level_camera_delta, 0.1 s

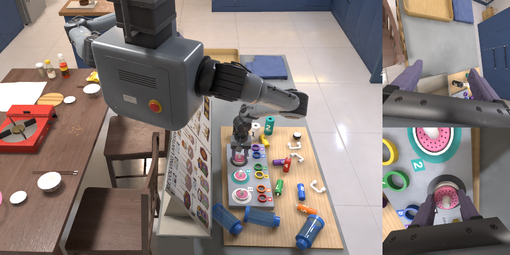R 207 1232 1211, 0 100 0, -100 0 4, 48. L -96 846 1639, 54 76 35, 83 -43 -34, 94. Base. Camera 1304, -2 65 76, 100 2 0

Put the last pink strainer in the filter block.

R500503500500500500511 L500500500 B500500500
